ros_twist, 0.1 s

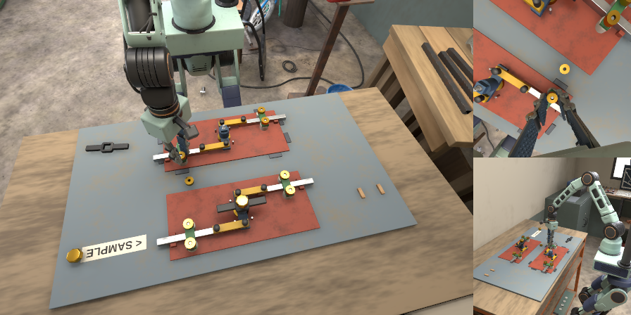R 494 -99 66, 0 0 -100, 78 -62 0, 24. Base. Camera 863 -27 615, -51 12 -85, 20 98 2

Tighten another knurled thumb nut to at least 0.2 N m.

twist: {linear: {x: 0.002, y: -0.011, z: -0.001}, angular: {x: 0.00, y: -0.01, z: -2.21}}
gripper: {position: 0.009}
cmd_vel: {linear: {x: 0.000, y: 0.000}, angular: {z: 0.00}}
